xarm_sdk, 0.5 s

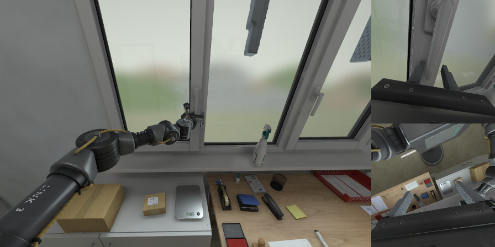R 308 -146 1642, -11 8 -99, 16 98 6, 110. L 826 -84 1361, 92 -40 0, -40 -92 -2, 42. Camera 141 -5 1626, 90 -1 -43, -1 -100 0
right.set_servo_cartesian([308.0, -145.9, 1642.2, 176.3, -7.2, 171.2])
right.set_gripper_position(850)
left.set_servo_cartesian([825.6, -83.9, 1360.7, -104.3, -88.9, -99.3])
left.set_gripper_position(323)

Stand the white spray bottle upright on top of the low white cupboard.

right.set_servo_cartesian([400.8, -156.0, 1612.1, 172.0, -33.8, 138.8])
right.set_gripper_position(541)
left.set_servo_cartesian([761.8, -23.7, 1376.4, -103.3, -89.3, -100.0])
